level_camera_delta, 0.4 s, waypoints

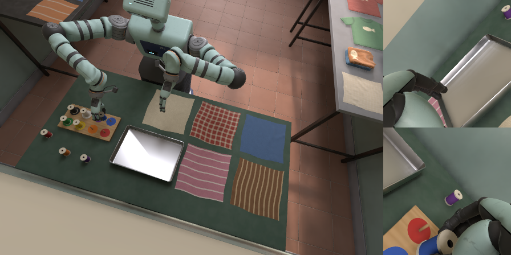R -391 866 450, -1 100 -1, -28 -1 -96, 24, tips 13 20 104, 17 56 105, 3 57 105. L -64 740 473, 0 100 0, 26 0 97, 81, tips 13 10 103, 18 -89 104, 3 -89 105. Base. Camera 1754, 7 91 42, 100 -8 0

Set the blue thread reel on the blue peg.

R516516510501498499485t500516496i500490497m500494498 L500500500 B500500500
